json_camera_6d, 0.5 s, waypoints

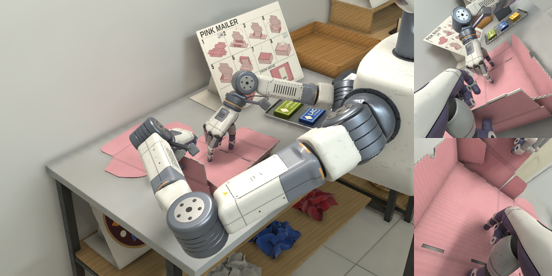R 42 43 1687, -2 84 55, -72 37 -58, 52, tips 11 1 124, 13 91 125, 6 44 73, -10 41 65, -21 39 59. L -55 65 1493, 10 69 71, -42 68 -60, 29, tips 16 -16 107, 16 -77 108, 6 -44 75, -10 -41 66, -21 -39 60. Base. Camera 967, 0 -84 -54
{"right": {"position": [0.042, 0.043, 1.687], "rotation": [0.690, 0.407, -0.598, -0.724, 0.369, -0.583], "gripper": 0.052, "thumb": [0.011, 0.001, 0.124], "index": [0.013, 0.091, 0.125], "middle": [0.006, 0.044, 0.073], "ring": [-0.010, 0.041, 0.065], "little": [-0.021, 0.039, 0.059]}, "left": {"position": [-0.055, 0.065, 1.493], "rotation": [0.900, 0.239, -0.364, -0.423, 0.680, -0.598], "gripper": 0.029, "thumb": [0.016, -0.016, 0.107], "index": [0.016, -0.077, 0.108], "middle": [0.006, -0.044, 0.075], "ring": [-0.010, -0.041, 0.066], "little": [-0.021, -0.039, 0.060]}, "base": [0.000, 0.000, 0.000]}

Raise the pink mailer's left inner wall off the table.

{"right": {"position": [0.046, 0.064, 1.702], "rotation": [0.690, 0.388, -0.610, -0.723, 0.379, -0.577], "gripper": 0.052, "thumb": [0.015, 0.001, 0.125], "index": [0.015, 0.093, 0.126], "middle": [0.006, 0.044, 0.072], "ring": [-0.010, 0.041, 0.064], "little": [-0.021, 0.039, 0.059]}, "left": {"position": [-0.046, 0.010, 1.477], "rotation": [0.911, 0.222, -0.348, -0.403, 0.664, -0.630], "gripper": 0.040, "thumb": [0.015, -0.008, 0.119], "index": [0.015, -0.084, 0.118], "middle": [0.006, -0.044, 0.075], "ring": [-0.011, -0.040, 0.066], "little": [-0.021, -0.039, 0.059]}, "base": [0.000, 0.000, 0.000]}
